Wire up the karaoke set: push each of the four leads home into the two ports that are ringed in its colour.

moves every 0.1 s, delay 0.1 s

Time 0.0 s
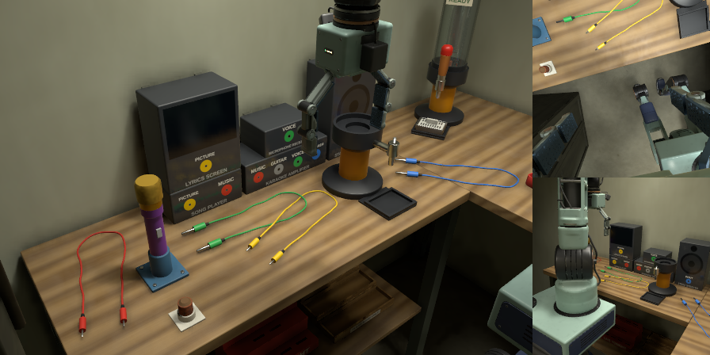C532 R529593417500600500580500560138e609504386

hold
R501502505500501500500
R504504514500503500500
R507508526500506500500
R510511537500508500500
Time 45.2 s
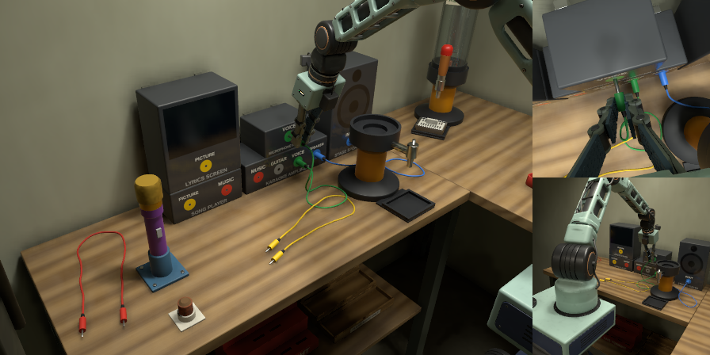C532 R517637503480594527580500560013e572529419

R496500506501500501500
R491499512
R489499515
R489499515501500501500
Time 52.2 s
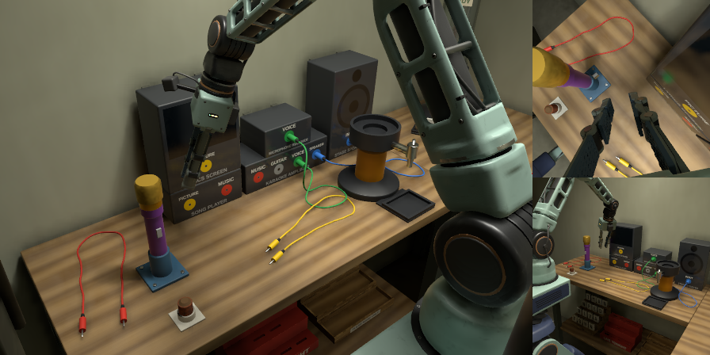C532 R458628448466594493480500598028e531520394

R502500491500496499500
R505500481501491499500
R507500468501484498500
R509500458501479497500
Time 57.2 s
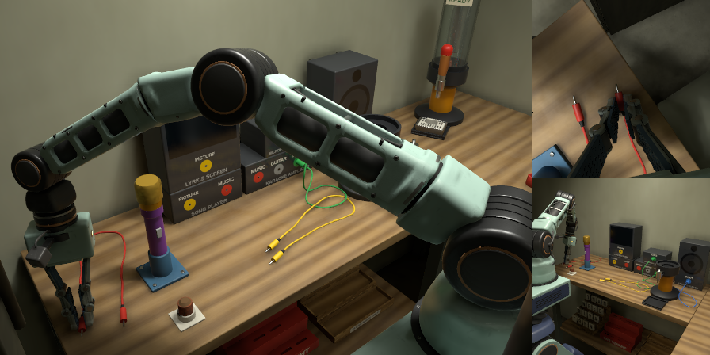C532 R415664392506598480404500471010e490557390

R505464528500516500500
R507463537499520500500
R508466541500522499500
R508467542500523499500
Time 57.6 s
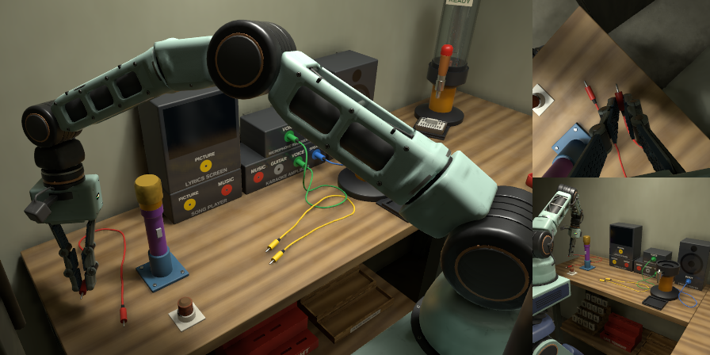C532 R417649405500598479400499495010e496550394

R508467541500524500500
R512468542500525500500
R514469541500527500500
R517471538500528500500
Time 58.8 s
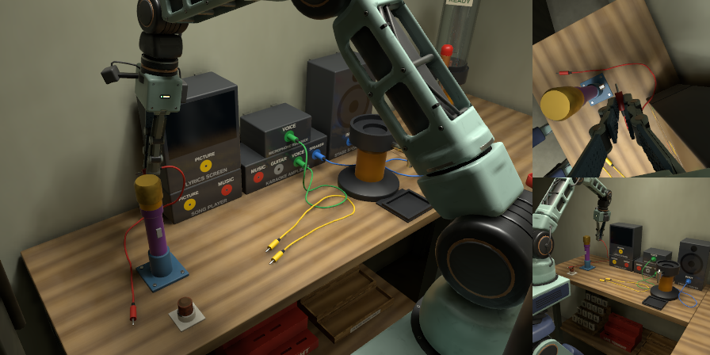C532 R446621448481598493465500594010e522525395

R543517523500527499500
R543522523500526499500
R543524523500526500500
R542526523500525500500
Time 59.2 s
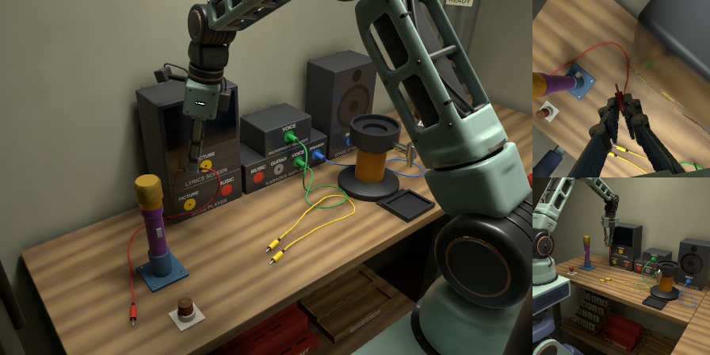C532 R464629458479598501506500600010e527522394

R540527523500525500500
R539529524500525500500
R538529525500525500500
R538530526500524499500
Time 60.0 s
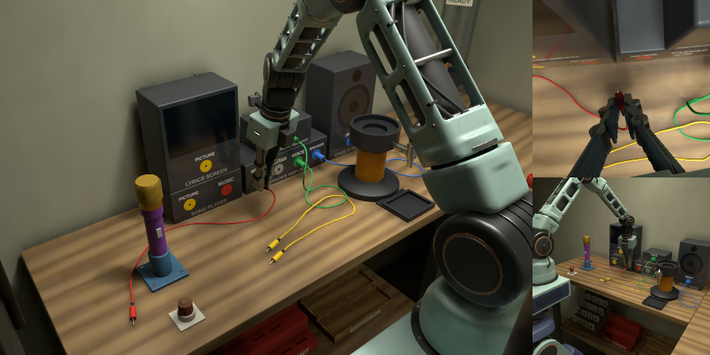C532 R497655480485598515573501568010e528530407

R503508518500507499500
R497502510
R498500503
hold
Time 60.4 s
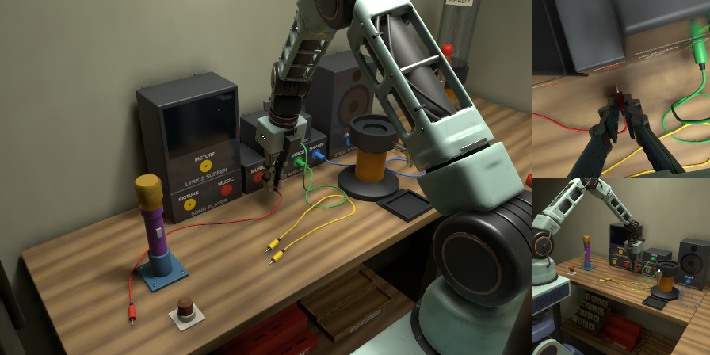C532 R499658486488598516580500560010e526534409

hold
R495501506
R491501512e492510505
R492501511e493509504
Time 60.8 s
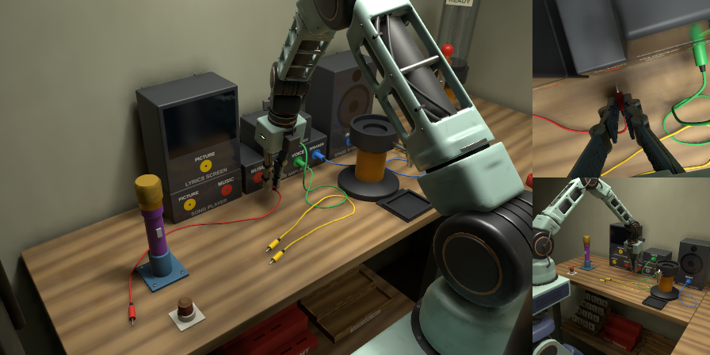C532 R498658488488598516580500560010e525536411

R495500507e497505502
R497499505501500501500
R496499505
R496499505
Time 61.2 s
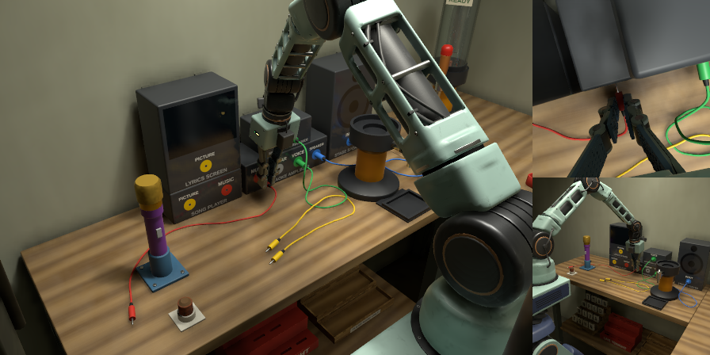C532 R496658491487598516580500560010e524538412

R495500505
R496500505
hold
hold
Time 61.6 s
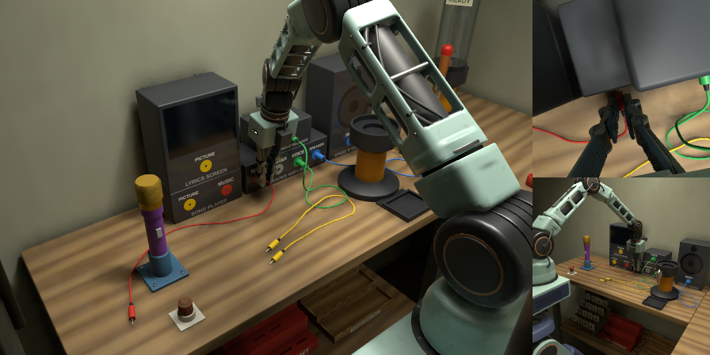C532 R495658492487598516580500560010e523539412

R495499505502500501500
R493499509
R491499511
R489499513503500502500
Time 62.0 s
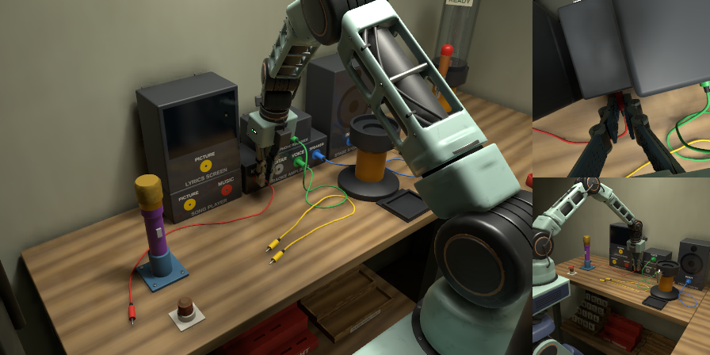C532 R495658493488598515580500560010e523540413

R488499514
R489498513
R489498513504500503500
hold
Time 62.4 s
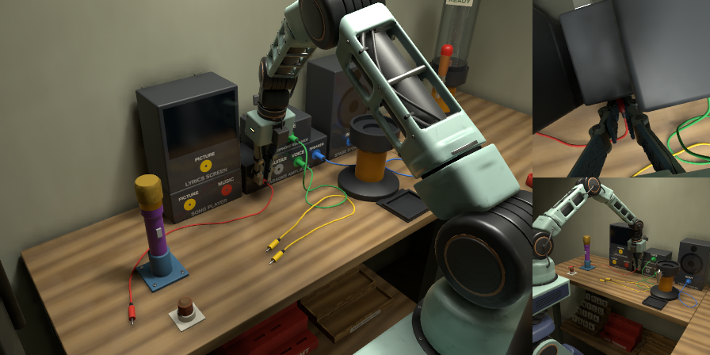C532 R494658495488598516580500560011e522542414

hold
R496499504502500501500
R499499499501500500500
R500499498
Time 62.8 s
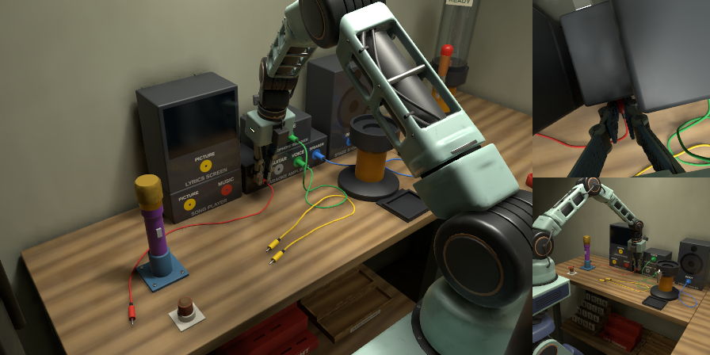C532 R493658495487598516580500561010e523541414

R500500498500500500500
hold
hold
R500500498499500500515
hold
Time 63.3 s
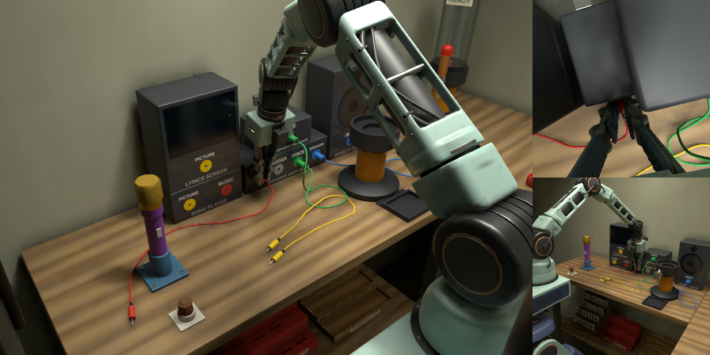C532 R493658495488598516580500560011e522541413

hold
hold
hold
hold
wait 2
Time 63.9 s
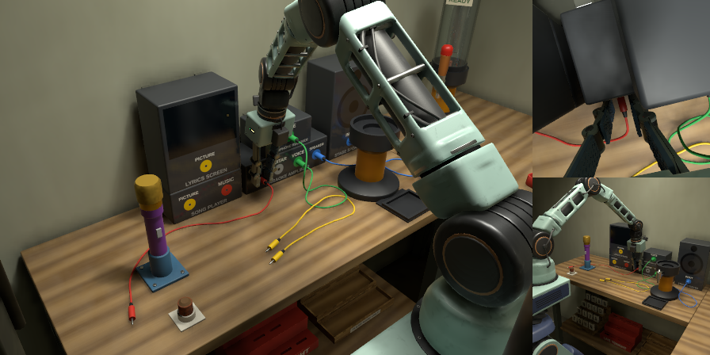C532 R494658494488598516580500560026e523541413

R502489498500500500503
R502478494500498500500
R500469483501491501500
R496468470500483500500
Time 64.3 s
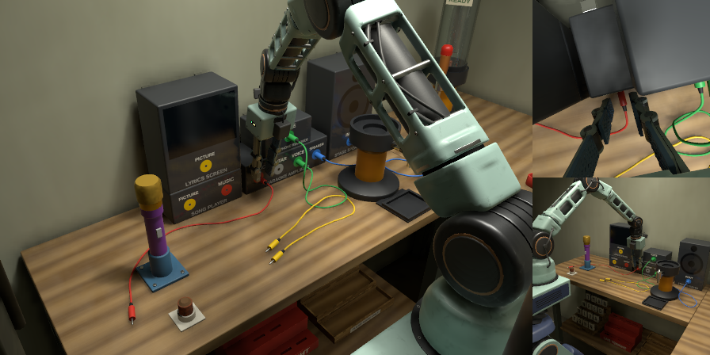C532 R494650491486598516576500565029e525534409

R492474461500475500500
R488483456500470500500
R487487455499469500500
R486488454499468501500
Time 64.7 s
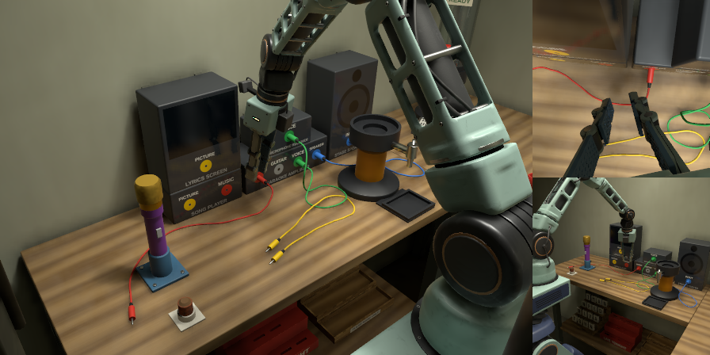C532 R490641472481598510543500590029e533523400

R486489454499468501500
R485489453500468500500
R483490452500468500500e505488483
R483491453499469501500e503491485
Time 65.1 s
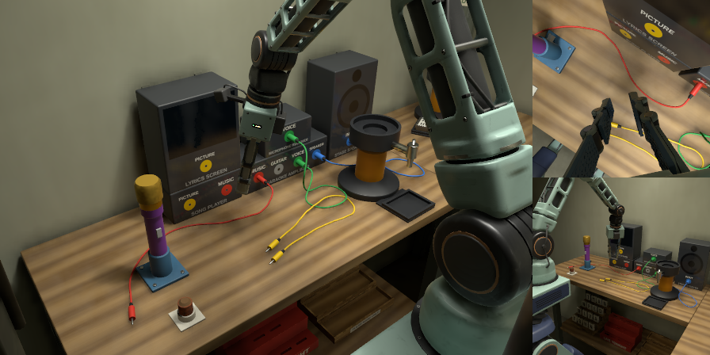C532 R483636451478597500495499600029e538516392

R482491452499469501500
R481492451499469500500
R479494452500468500500
R478496454500468500500
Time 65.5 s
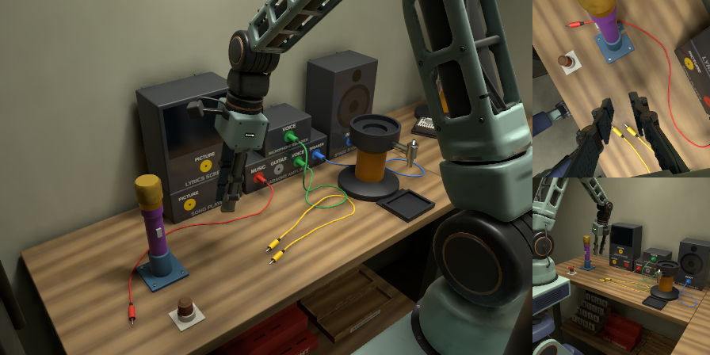C532 R475633430480597490449499586029e538513386

R475497456499469500500
R472498458500469499500
R468501459500469498500
R466503461500469498500
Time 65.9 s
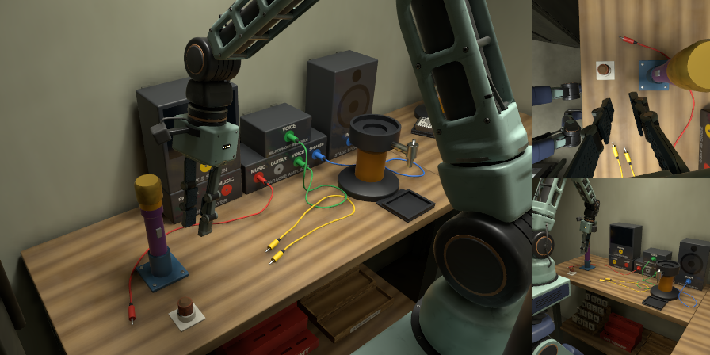C532 R463632411489598482415500552029e533515385

R464505464501469499500
R463506468502469499500
R465510473501469499500
R468514480499469499500
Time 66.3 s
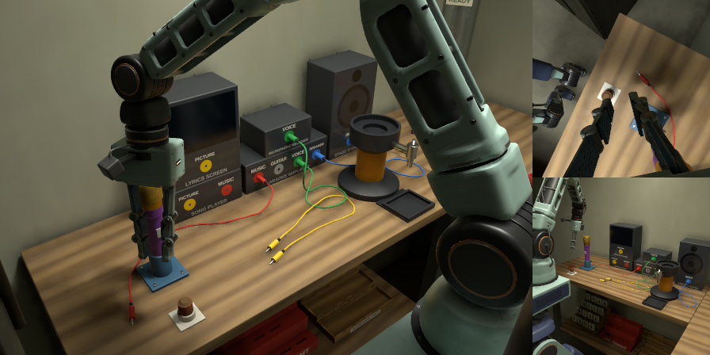C532 R447635396501598481400502506029e519522387

R473518491497469500500
R477521499496469501500
R482525507495470500500
R487526513494472499500
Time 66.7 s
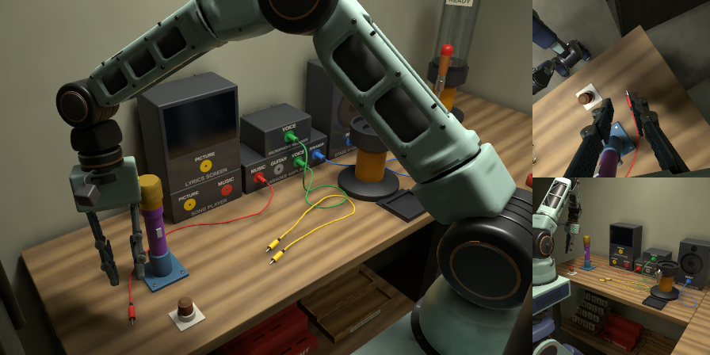C532 R438642394510597479406502465029e509533392

R491522514494478499500
R495516511496486499500
R498508506498493500500
hold
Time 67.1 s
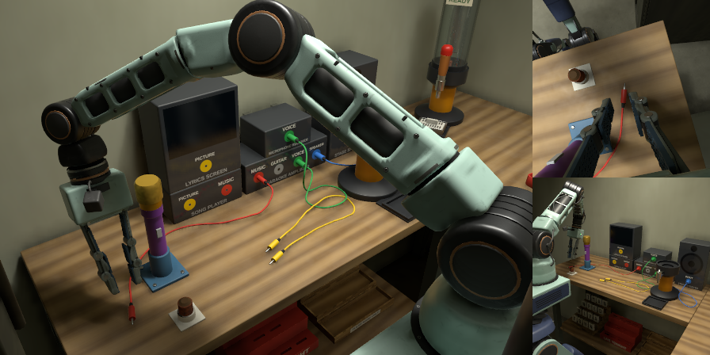C532 R434651399519595475420500440029e500549398

hold
hold
R500507499
R501514498
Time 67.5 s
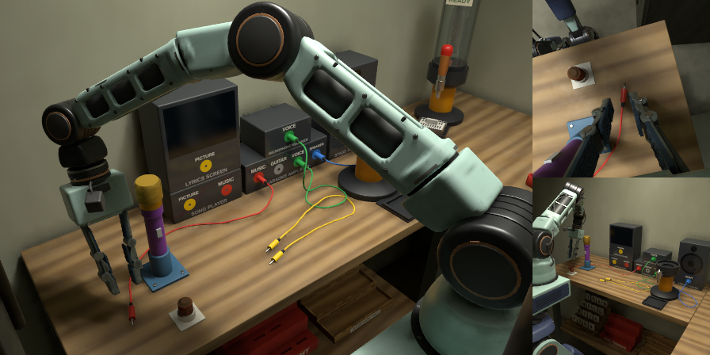C532 R434651400518595475421499439029e500549399

R501522497500501500500
R501524496
R500523497
R500519499e494508498
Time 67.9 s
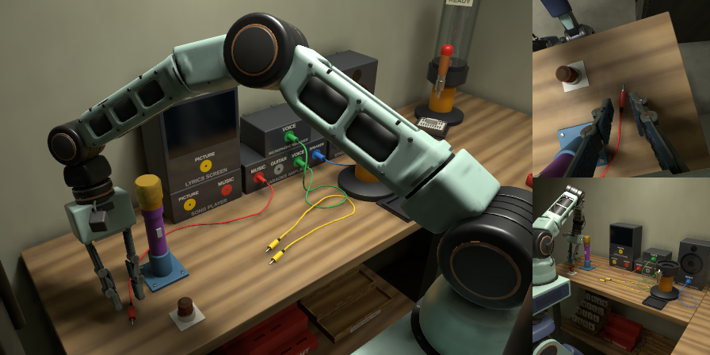C532 R434662398518595475420500440029e498554400

R500514500
R500509500
R500505500
hold
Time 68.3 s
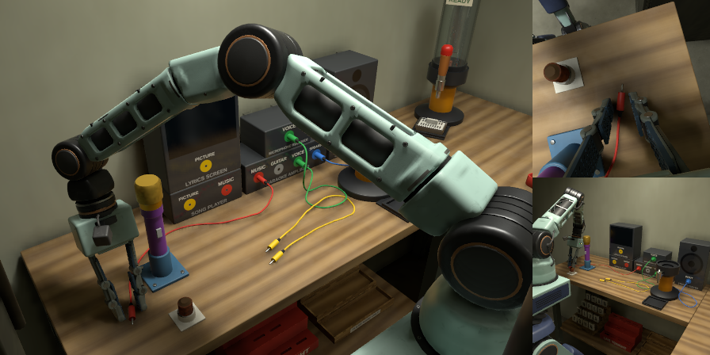C532 R434666398518595475420499440029e496556399

hold
R499502500500500500490
R499502500500500500490
R499502500500500500490
R500501500500500500476
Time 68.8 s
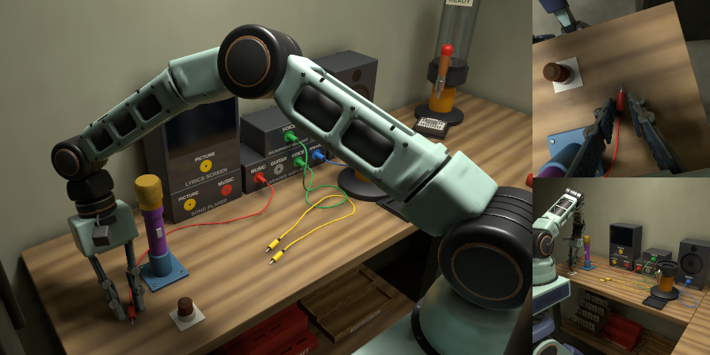C532 R434666398518595475420500440019e496556399

hold
hold
hold
hold
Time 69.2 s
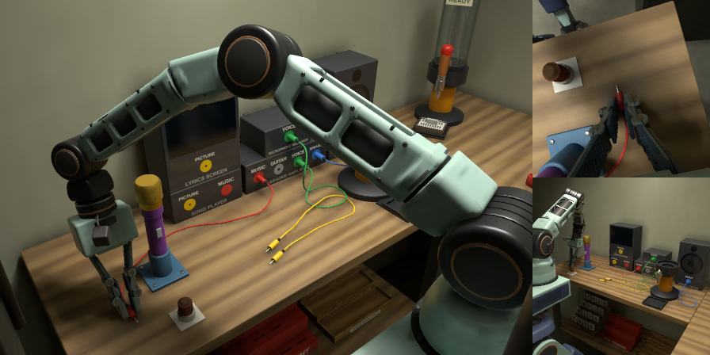C532 R434666398518595475420499440011e496556399

hold
hold
R499491500500501500500
R496481501500504500500
R485471504500511500500
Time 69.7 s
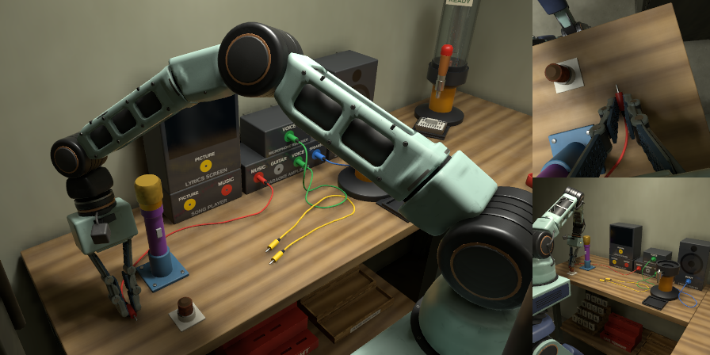C532 R433662398517595475419499442010e497554399

R474468506500519499500
R467470508500525499500
R466473509500527499500
R473475514500528500500
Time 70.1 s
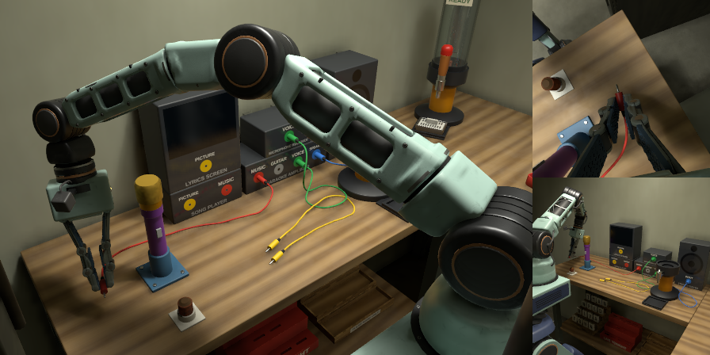C532 R421649402509595470404501473010e494557397

R481477517500528500500
R489477521500528500500
R494478525501528501500
R500478528501528501500
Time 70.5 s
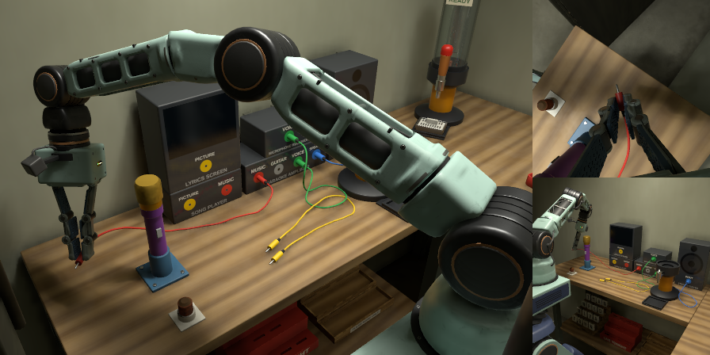C532 R415639411496595469401501516010e497554399

R505479529500528501500
R509480531500528501500
R512482530500527500500
R515484529500528500500
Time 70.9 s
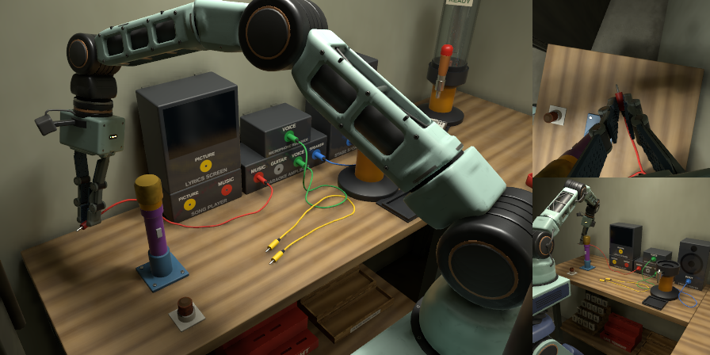C532 R418630424483595474417500556010e506544401

R518487528501528500500
R521490526501528500500
R523494524500528500500
R527498522500528500500
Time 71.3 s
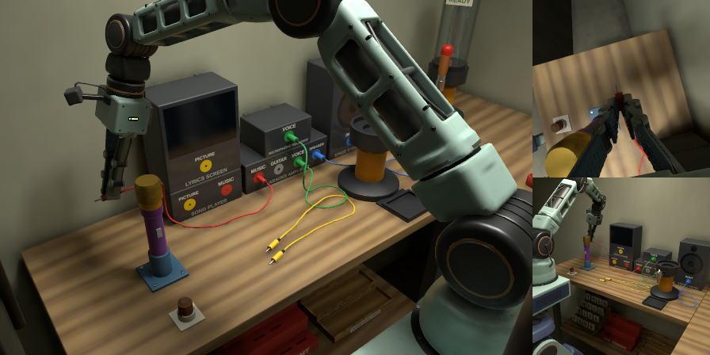C532 R427626435473595484448500586010e515533399

R530500520500527499500
R532503518500527499500
R534508518500528500500
R536512519500528500500
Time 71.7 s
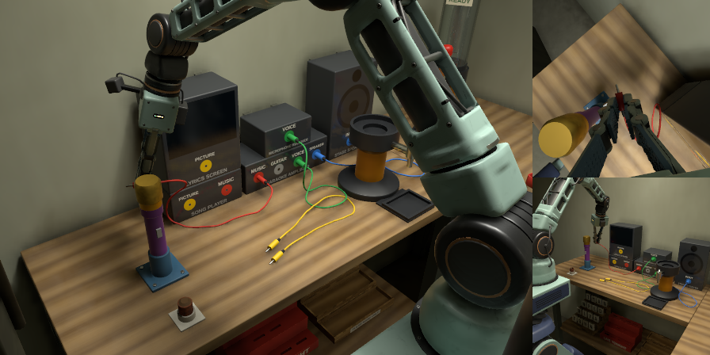C532 R441627444469595496489500599010e524524395

R537515519500528500500
R537519519500527500500
R538523520500527499500
R539526521500526499500
